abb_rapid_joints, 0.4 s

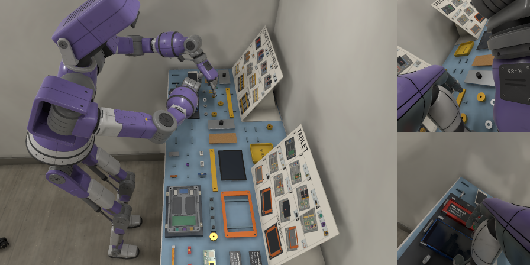R joints 81 -10 -87 63 79 -49 -23, 391 267 48, -7 4 -100, 0 100 4, 36, tips 15 12 112, 15 82 114, 6 43 74, -10 40 66. L joints 46 53 -20 98 74 -70 -26, 499 285 117, 0 0 -100, -72 69 0, 59, tips 15 4 124, 15 -96 126, 6 -44 74, -10 -40 66. Torso joints 476. Base. Camera 428 -907 1112, 2 68 -74, 100 -2 0
T_ROB_R: MoveAbsJ [81.4,-9.9,-86.5,63.1,78.8,-48.9,-22.9], vmax, fine, tool0;
T_ROB_R: g_MoveTo 36.3;
T_ROB_R: Set_thumb [14.8,11.5,112.3];
T_ROB_R: Set_index [15.3,82.2,113.6];
T_ROB_R: Set_middle [6.0,43.4,74.3];
T_ROB_R: Set_ring [-10.2,40.0,65.9];
T_ROB_L: MoveAbsJ [46.0,53.3,-20.2,98.1,73.7,-70.0,-25.6], vmax, fine, tool0;
T_ROB_L: g_MoveTo 59.2;
T_ROB_L: Set_thumb [15.2,4.0,124.0];
T_ROB_L: Set_index [15.2,-96.4,126.5];
T_ROB_L: Set_middle [5.8,-43.9,74.4];
T_ROB_L: Set_ring [-10.2,-40.2,65.7];
Set_torso [476.4];
Set_base [0.0,0.0,0.0];

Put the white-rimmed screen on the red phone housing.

T_ROB_R: MoveAbsJ [86.5,7.9,-85.0,81.9,77.0,-51.0,-12.1], vmax, fine, tool0;
T_ROB_R: Set_thumb [14.8,11.4,112.2];
T_ROB_R: Set_index [14.6,82.0,113.0];
T_ROB_R: Set_middle [6.0,43.4,74.4];
T_ROB_R: Set_ring [-10.2,40.1,65.2];
T_ROB_L: MoveAbsJ [26.0,63.6,-7.7,98.4,73.1,-56.8,-15.4], vmax, fine, tool0;
T_ROB_L: g_MoveTo 40.0;
T_ROB_L: Set_thumb [15.2,-9.4,115.8];
T_ROB_L: Set_index [15.3,-84.9,117.4];
T_ROB_L: Set_middle [5.8,-43.9,74.3];
T_ROB_L: Set_ring [-10.2,-40.9,65.3];
